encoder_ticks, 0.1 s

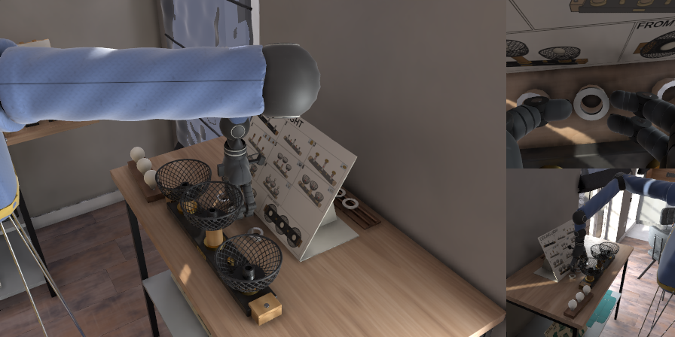R joints 91 31 -117 107 -65 -6 -96, 681 -126 26, -2 0 -100, -16 -99 0, 41, tips 0 -33 158, 15 31 160, -15 31 160. Torso joints 828. Base. Camera 179 -1085 877, 42 72 -55, 86 -51 -2
3079,2397,722,3260,1311,1980,953,41,0,-33,158,15,31,160,-15,31,160,828,0,0,2048

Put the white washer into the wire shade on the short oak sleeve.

3097,2402,728,3282,1302,1982,968,41,0,-32,158,15,31,160,-15,30,160,827,0,0,2048
